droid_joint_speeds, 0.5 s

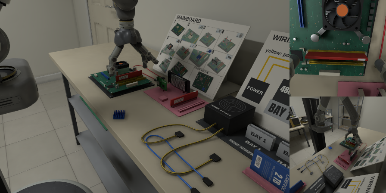R joints -14 26 -6 112 -9 49 -8, 551 85 79, 0 1 -100, 100 2 0, 144, tips 0 -85 176, 30 122 160, 0 82 178, -30 124 158. Torso joints 700. Camera 143 -760 434, 44 76 -47, 86 -51 -2

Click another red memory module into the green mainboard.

[-0.04, -0.03, -0.35, -0.13, 0.10, 0.23, 0.96, 0.05, 0.000, 0.000, 0.000, 0.000, 0.002, -0.001, 0.000, 0.000, 0.000, 0.000, 0.004, -0.004, 0.000]
